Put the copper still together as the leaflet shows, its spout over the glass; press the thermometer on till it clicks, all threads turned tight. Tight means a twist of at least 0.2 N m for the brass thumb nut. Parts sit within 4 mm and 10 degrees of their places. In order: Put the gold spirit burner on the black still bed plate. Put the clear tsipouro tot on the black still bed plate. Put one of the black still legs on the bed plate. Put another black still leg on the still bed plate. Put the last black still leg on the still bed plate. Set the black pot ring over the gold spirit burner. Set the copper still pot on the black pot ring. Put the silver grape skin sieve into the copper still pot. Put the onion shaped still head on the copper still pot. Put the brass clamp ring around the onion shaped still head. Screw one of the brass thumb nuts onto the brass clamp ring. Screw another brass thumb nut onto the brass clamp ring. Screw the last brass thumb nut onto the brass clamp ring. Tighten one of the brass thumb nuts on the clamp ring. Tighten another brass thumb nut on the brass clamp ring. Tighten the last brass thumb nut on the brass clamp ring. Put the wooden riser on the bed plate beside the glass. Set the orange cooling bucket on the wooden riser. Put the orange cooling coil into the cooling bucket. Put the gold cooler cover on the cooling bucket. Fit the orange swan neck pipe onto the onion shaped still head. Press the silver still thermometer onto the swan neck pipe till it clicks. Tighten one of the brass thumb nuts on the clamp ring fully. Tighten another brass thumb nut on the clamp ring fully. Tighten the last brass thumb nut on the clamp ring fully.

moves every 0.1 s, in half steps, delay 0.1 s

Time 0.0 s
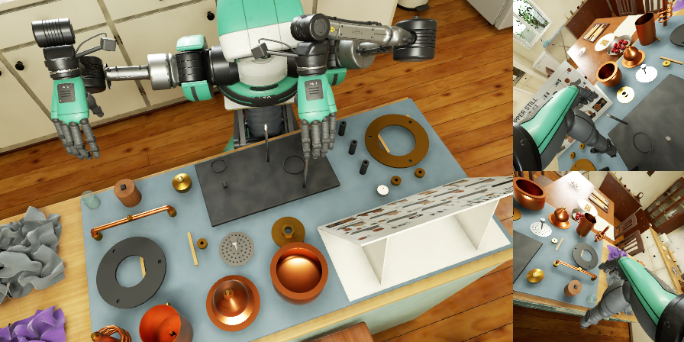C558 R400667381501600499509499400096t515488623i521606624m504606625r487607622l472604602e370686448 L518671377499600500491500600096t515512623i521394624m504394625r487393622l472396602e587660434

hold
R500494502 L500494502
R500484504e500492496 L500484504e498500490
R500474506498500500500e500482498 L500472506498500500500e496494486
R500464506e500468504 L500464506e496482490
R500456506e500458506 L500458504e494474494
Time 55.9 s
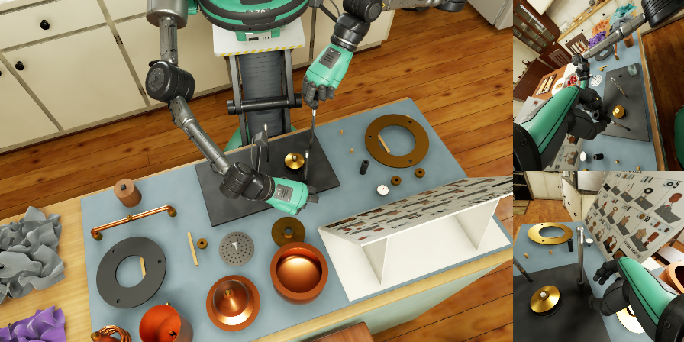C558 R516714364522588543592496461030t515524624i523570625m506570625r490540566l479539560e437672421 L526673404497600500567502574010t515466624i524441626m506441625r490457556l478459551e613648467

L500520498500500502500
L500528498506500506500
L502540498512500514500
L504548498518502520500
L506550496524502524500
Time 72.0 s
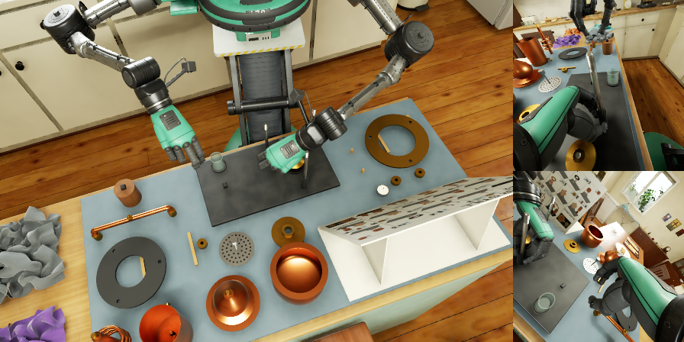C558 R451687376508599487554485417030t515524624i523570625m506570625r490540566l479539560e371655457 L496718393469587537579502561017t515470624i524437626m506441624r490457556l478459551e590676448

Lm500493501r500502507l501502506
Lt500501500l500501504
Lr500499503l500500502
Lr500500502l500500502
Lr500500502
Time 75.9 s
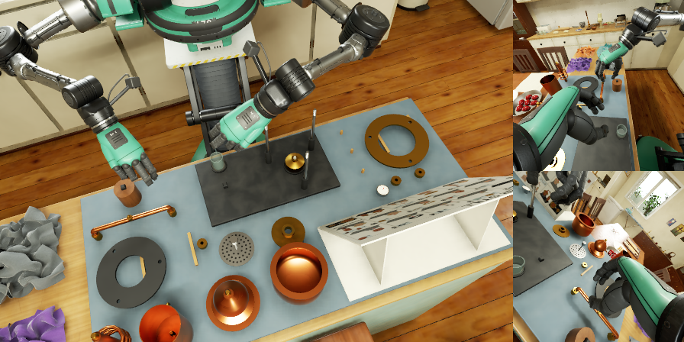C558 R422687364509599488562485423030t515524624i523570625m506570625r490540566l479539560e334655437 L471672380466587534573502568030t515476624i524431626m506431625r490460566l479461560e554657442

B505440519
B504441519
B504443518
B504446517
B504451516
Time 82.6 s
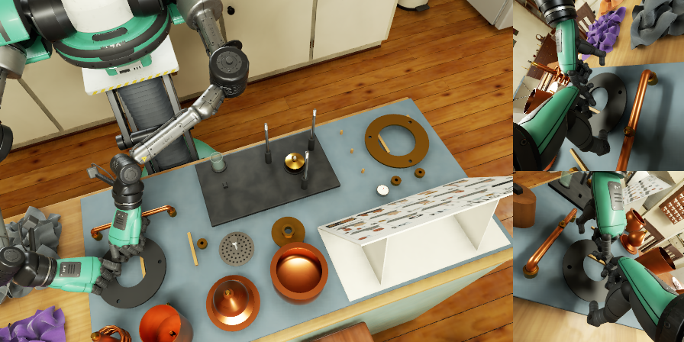C558 R395721313502600500599498513034t515513610i515581611m506544574r490540566l479539559e333667380 L414721334514599498537497593034t515487610i515419611m506456575r490460566l478461559e475663419

R500540500 L502538502
R500526500 L500526500500500500500
R500516500 L500516500
hold
hold
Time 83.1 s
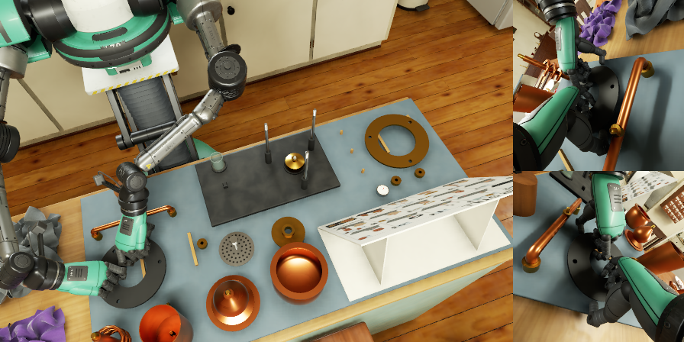C558 R395728313502600500599498513034t516513610i515581611m506544574r490540566l479539559e335670381 L414728334514599498537496593034t515487610i515419611m506456575r490460566l478461559e473667419

R500510500 Li500501501
Rt499500501
Rt500503498i501497497 Lt501497497i501504497
Rt500505497i501495497 Lt501495497i501505497
Rt501505497i501495497 Li501505497
R502506502t501505498i500501500 Lt500496499i500499500
Rt500503500i500499500 Lt500496499
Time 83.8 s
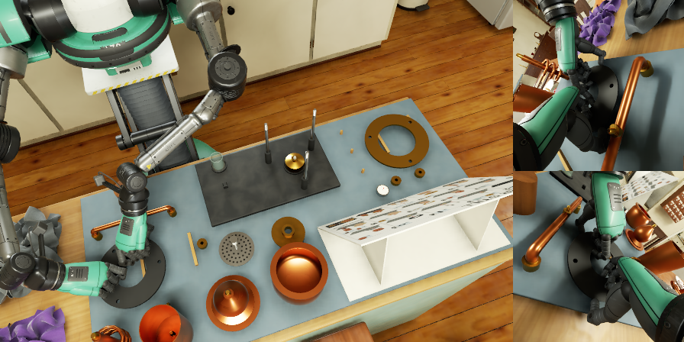C558 R395729313502600500599498513029t516517607i516577608m506544574r490540566l479539559e335670381 L414729334514599498537496593029t516483607i516422608m506456575r490460566l478461559e473667419

Rt501511498i502488497m500500499r500500499l500500499 Lt501488497i502511496m500500498r500500498l501500499
Rt502522493i504477490m500500497r500500497l500500497 Lt502478492i504523490m500500497r500500497l501500497
Rt504531488i506471484 Lt503470488i506530484m500500497
Ri505473486m500500497r500500497 Li506528485m500500497r500500497
Rt505532486i505472486m500500497r500500497l501501498 Lt503471488i506529485m500500497r500500497l500500498
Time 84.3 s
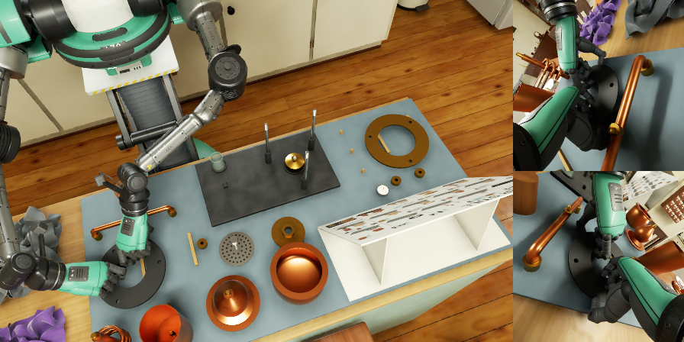C558 R395729313502600500599498514024t515519607i517574606m506544572r490540564l479539557e335670381 L414729334514599498537496593024t517478606i516424607m506456572r490460564l479461557e473667420

Rm500500497l501501498 Lm500500497l500500498
Rm500500497r500500497l501501498 Lm500500497r500500497l500499498
Ri502473486m500500497r500500497l500500498
Rt504524490i501477490r500500498 Lt502472487m500500497r500499497l500499498
Rt501509498i500492498m500500501r500500501l500500501
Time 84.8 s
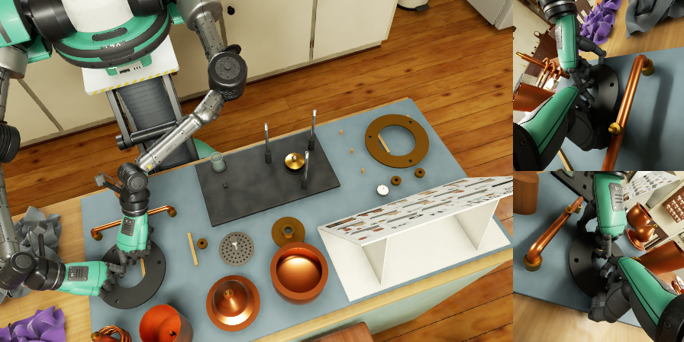C558 R395729313501600500599499514023t515520607i519574607m506544567r490540559l479540554e335670381 L415729334514599499536496593023t517478606i516424607m506456567r490460559l479460554e473667420

Rt501499500i501500500m500500502 L494498500m500500497l500499498
Rt501498500i501501500 Lt502472488m500500497r499499498l500499498
Rt500498500i500501500
Rt499498500i500502500
Rt499494503i499505504m500500501r500500501l500500501 Lm500499499r500498499
Rt499492505i497507506m500500503r500500502l500500502
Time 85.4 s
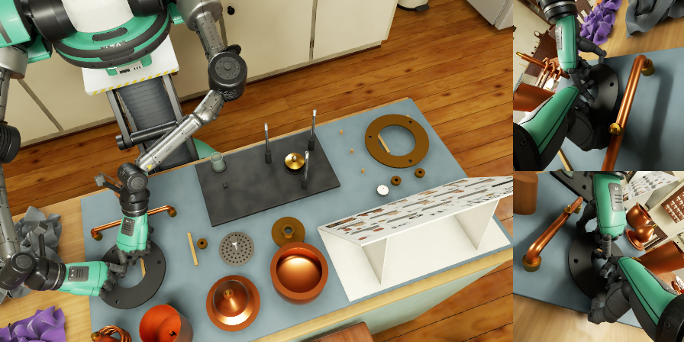C558 R395729313502600500599498513027t515518607i520576607m506544568r490540561l479541555e335670381 L414729334514599499536496593023t517478606i516424607m506456563r490459556l478458551e473667419

Rt500492505i497505504m500500504r500501503
Rt500493504i496505503m500500504r500501503l500500502
Ri497505502m500500503r500500502
Rt501494503i496504502r500500502l500500501
Ri497504501m500500501l500499501
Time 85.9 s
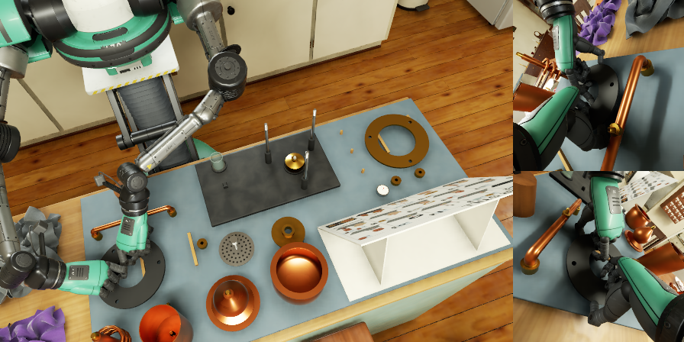C558 R396728313502600500599498513033t514513611i516580612m506544573r490541564l478540557e335670381 L414729334514599499536496593023t518477606i516424607m506455562r490457556l478458551e473667419

Ri497504501
Rt502494502
Rl501500501
R494512500504500500500i498503500 L498496498502502500500
R494512498508502500500l501500501 L498494498506502502500
R494510498514502498500 L498490498510500504500
R492508498516502498500t501494501i499500499 L500486498512500504500
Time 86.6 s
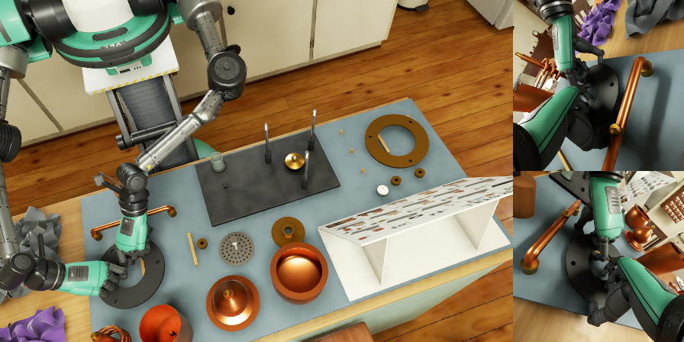C558 R396727313502600502599498513036t515513611i514584613m506544574r490541566l479540559e337669380 L414729334514599500537495593023t518478606i516424607m506455562r490457556l478458551e473667419

R494508500514502498500i500497499 L498488498510500504500e494486492
R494508502510500498500i501497499 L498490498508500504500
hold
hold
R494508502502502500500
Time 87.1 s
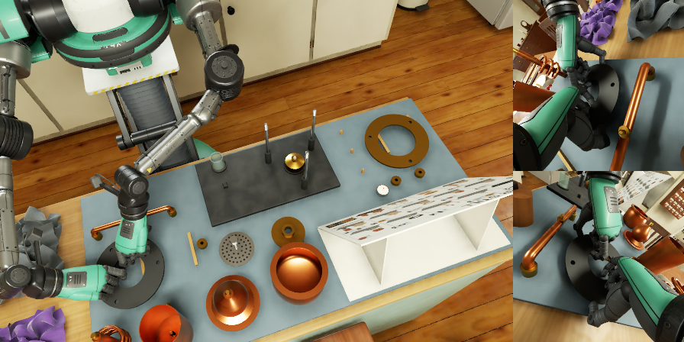C558 R396727313503599511599495513035t515512611i515582612m506544574r490541566l479540559e347664379 L414727334510599509536488593023t518477606i516424607m506455562r490457556l478458551e471665418

hold
hold
Rt501498501i501497496
Rt501500500i501495496
Rt500501500i500495497
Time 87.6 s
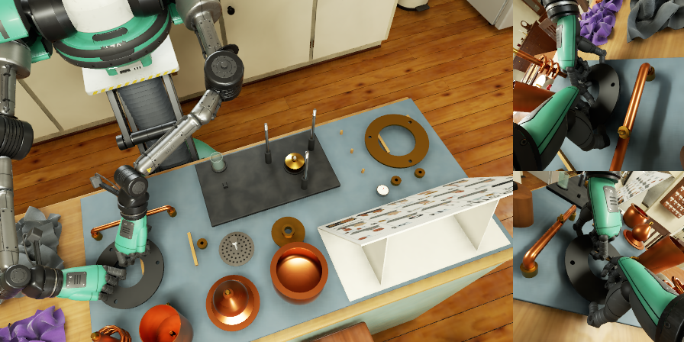C558 R395727313503599512599496512034t515512611i516579609m506544574r490541566l479540559e347664379 L414727334510599509536488593023t518477606i516424607m506455562r490457556l478458551e471665418

Ri500496499
Ri500495500 Lt501472487
Ri501495500
Ri501495500
Rt501507499i501495498
Rt502522495i503485493m500500497r500500498l500500498
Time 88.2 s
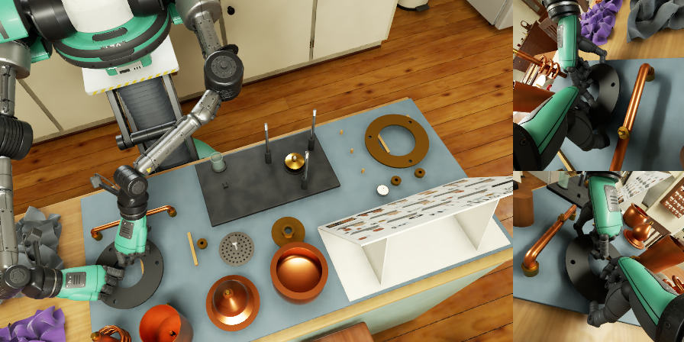C558 R395728313503599512599496512030t515513610i517573608m506544574r490541566l479540559e347664379 L414727334510599508536488593023t518477606i516424607m506455562r490457556l478458551e471665418

Rt504534489i505476486r500500497
Rt504536488i505474485m500500497l500500497
Rt505534486i506473485m500500497r500500497
Rm500500497r500500497l501500498
Rt505533487m500500497l501501498
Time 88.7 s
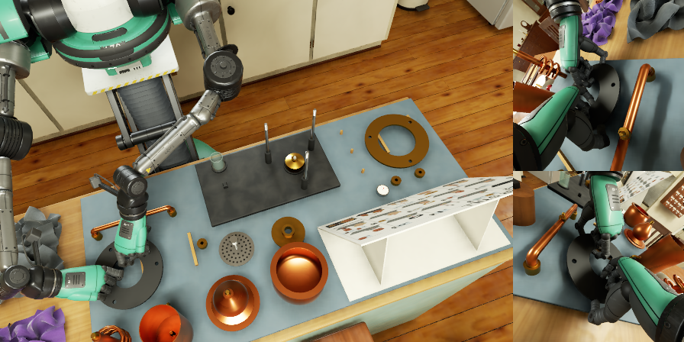C558 R394728314503599512599496512025t514517608i517571606m506544570r491540562l479540556e347665379 L414727334510599508536488593023t517477606i516424607m506455562r490457556l478458551e471665418

Rm500500497r499500497l500500498
L498496502
R502496500m500500497r500501497l500500498 L498492502
R502490500 L498486502
R502478500 L498474502
R502466500m500501498r499501498l500501498 L498466502
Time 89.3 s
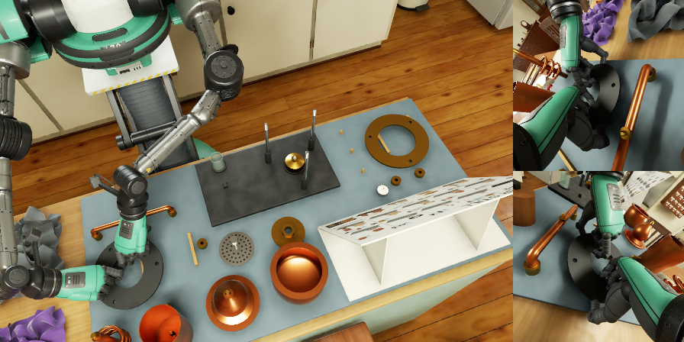C558 R394728314503599512599496512025t515517609i517571606m506544565r490541558l479540553e346665379 L414726334510599509536488593023t517477606i516424607m506455562r490457556l478458551e472664418

R502462500 L498466504
R502468500 L498470504
R502478500 L498482504
R502488500 L498492502t501473489i506531484
hold
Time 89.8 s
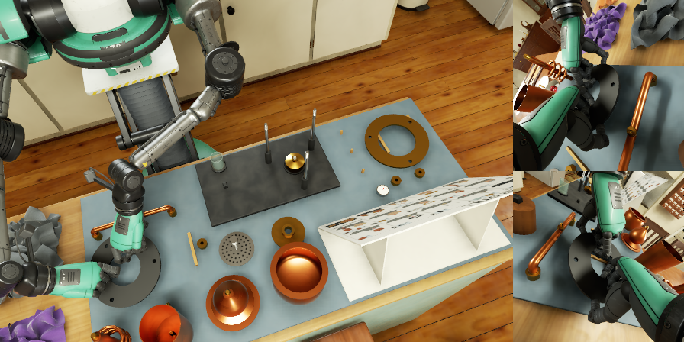C558 R394722314502599512599496512026t514517609i517572607m506545563r490542556l478541551e342664378 L414720334510599509536488593023t517477605i516423607m506455562r490457556l478458551e472662417

hold
hold
hold
R504482500 L496486504
R504468500 L496474504
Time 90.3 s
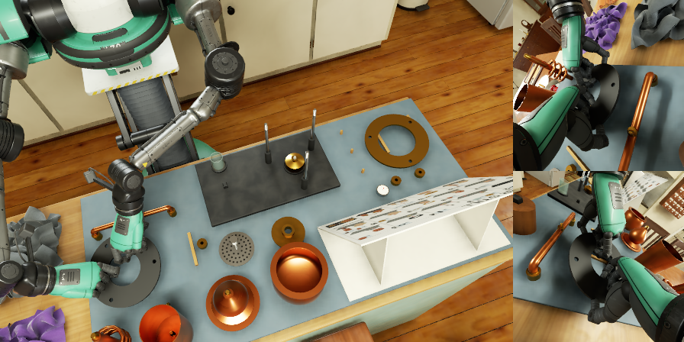C558 R394722314502599513599496512026t515517609i517572607m506545563r490542556l478541551e342665378 L414719334510599509535488593023t515477605i517423608m506455562r490457556l478458551e472662417

R502448498 L496454504
R502434498e480476494 L496436504
R502420500 L496424504
R502414500 L496418504
R504410498 L496416504e504458494
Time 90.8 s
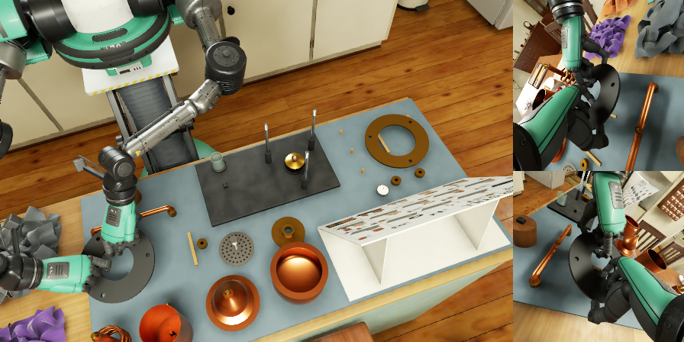C558 R394708313502599512599496512026t515517609i517572607m506545563r490542556l478541551e337661377 L414705334510599509535488593023t515476605i517423608m506455562r490457556l478458551e473657416

R504410500 L496416504
R504410500 L496416504t503474490i505531483
R502410500 L496416504
R502416500 L496420504
R502424500 L496430506
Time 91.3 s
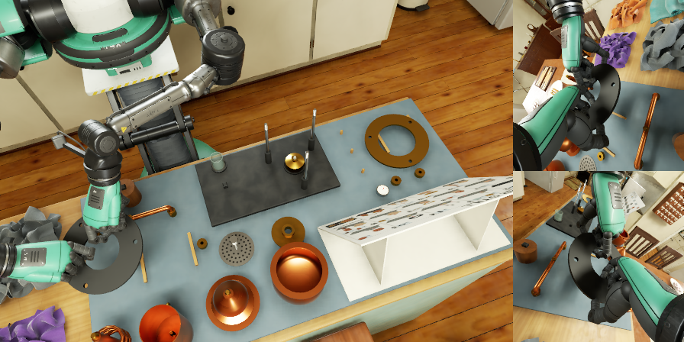C558 R394686313502599512599496513026t515517609i517572607m506545563r490542556l478541551e336653376 L414684333510599509535488593023t516477605i518423608m506455562r490457556l478458551e473647415

R502442500 L496448506
R504460500 L496466506
L496482504
R502486500
hold
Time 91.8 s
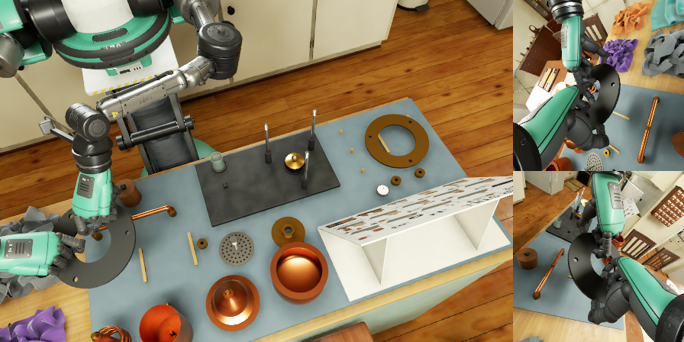C558 R394677313502599513599496513026t514517609i517572607m506545563r490542556l478541551e338647375 L414675333510599509535488593023t516477605i518423608m506455562r490457556l478458551e472642414

hold
B500501501
B500507508
B501518522
B502531538
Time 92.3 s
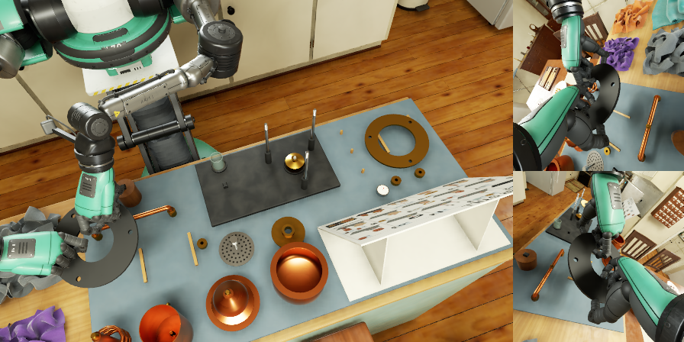C558 R397677313503599513599495514026t514517609i517572607m506545563r490542556l478541551e340647375 L417675334511599509533488594023t517476605i518423608m506455562r490457556l478458551e474642415

B502542551
B502551561
B501556568
B501557570
B501554567
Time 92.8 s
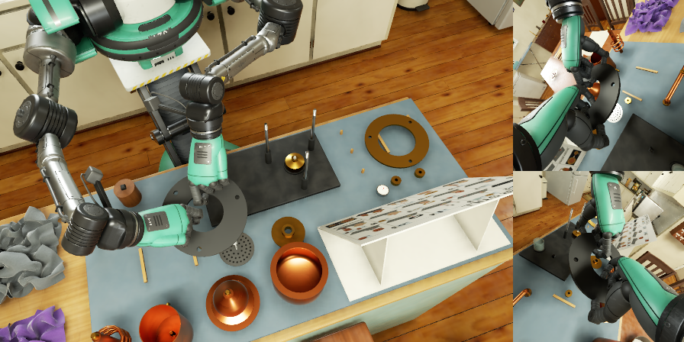C558 R458677327499599513593496536026t514517609i517572607m506545563r490542556l478541551e383647374 L473675352508599511512488599023t517477605i518423608m506455562r490457556l478458551e505642440

B501549561
B501542552
B501532540
Lt503473490 B501520525
hold
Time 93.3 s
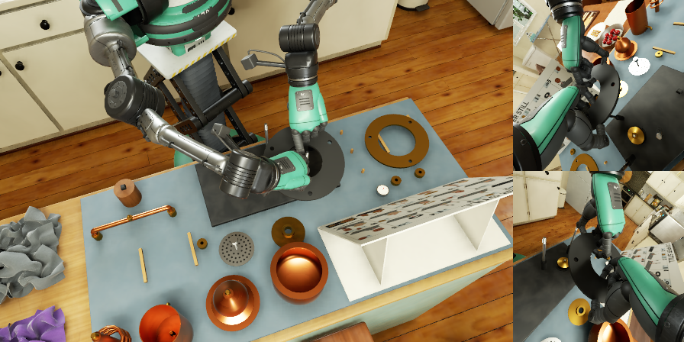C558 R508677352496599512585497553026t514517609i517572607m506545563r490542556l478541551e427647383 L517675379505599512492488599023t517477606i518423608m506455562r490457556l478458551e533642474

hold
hold
L490496498
hold
Rt506532487i506472484r500501500l500501500
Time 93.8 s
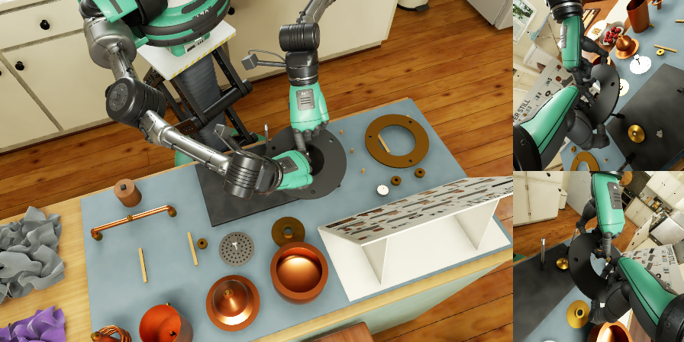C558 R507677351497599513584496554026t514517609i517572607m506545563r490542556l478541551e430647384 L516675378506599513492488599023t517476606i518423608m506455562r490457556l478458551e535642477

hold
hold
hold
hold
R502492512498500496500 L492496514498502498500
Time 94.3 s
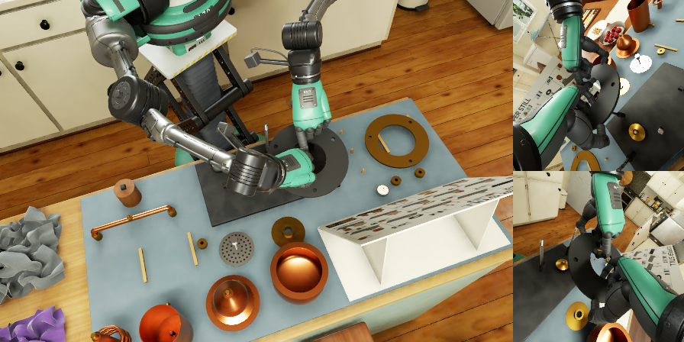C558 R507677352497599513584496554026t515517609i517572607m506545563r490543556l478542551e430647384 L517675379505599513492488599023t517477606i518423608m506455562r490457556l478458551e535642477

R501490528496496496500 L489498530494500498500
R497490548492494494500 L481502552490494496500
R495488566490490492500 L475504570488490494500
R490488580488488492500 L468506583486490494500
R490488586486486492500 L468506587484490494500
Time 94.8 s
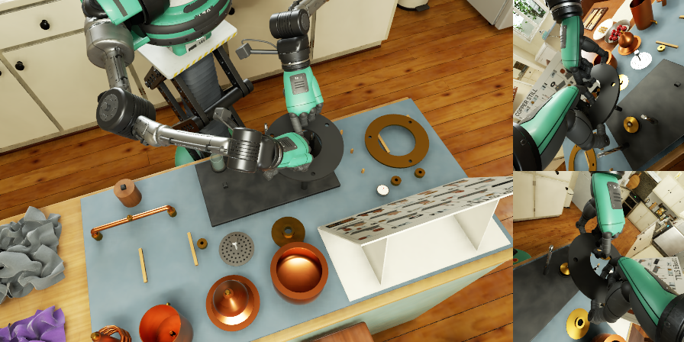C558 R507676362500600505580497560026t515517609i517572607m506545563r490543556l478542551e422653382 L514676390508599506485495599023t517477606i518423608m506455562r490457556l478458551e541644485

R492494580488488492500 L472512579486490494500
R495500566492490492500 L477516564490492496500e521506542
R495506544496494494500 L483516542494494496500
R498506524498498496500 L488512522496498498500
L492508508
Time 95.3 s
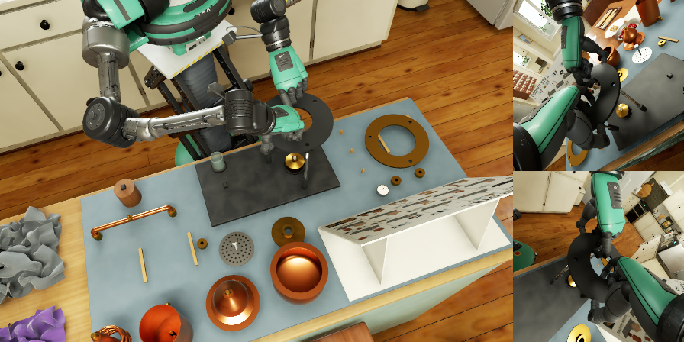C558 R505678378505600496574499568026t515517609i517572607m506545563r490543556l478542551e412659381 L509680407513599497475506597023t517477606i518423608m506455562r490457556l478458551e549647498

R502494506
hold
L494496502
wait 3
R504496502 L496500498
R504500500 L498504498500504498500
